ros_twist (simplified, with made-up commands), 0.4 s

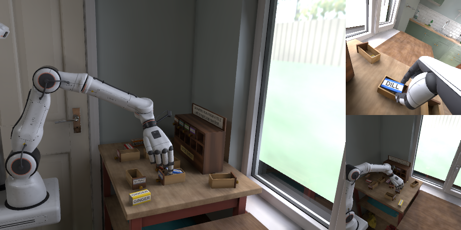R 635 -173 65, 21 -1 -98, -2 -100 1, 17, tips 21 39 177, 21 91 178, 9 64 89, -15 61 79, -31 59 72. Base. Camera 192 -1229 600, 39 89 -25, 92 -39 3

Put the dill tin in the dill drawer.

twist: {linear: {x: -0.001, y: -0.001, z: 0.003}, angular: {x: 0.00, y: 0.00, z: 0.00}}
gripper: {position: 0.018}
thumb: {thumb_x: -0.004, thumb_y: -0.043, thumb_z: 0.009}
index: {index_x: -0.005, index_y: 0.040, index_z: 0.010}
middle: {middle_x: 0.000, middle_y: 0.000, middle_z: 0.000}
ring: {ring_x: 0.000, ring_y: 0.000, ring_z: 0.000}
little: {little_x: 0.000, little_y: 0.000, little_z: 0.000}
cmd_vel: {linear: {x: 0.000, y: 0.000}, angular: {z: 0.000}}
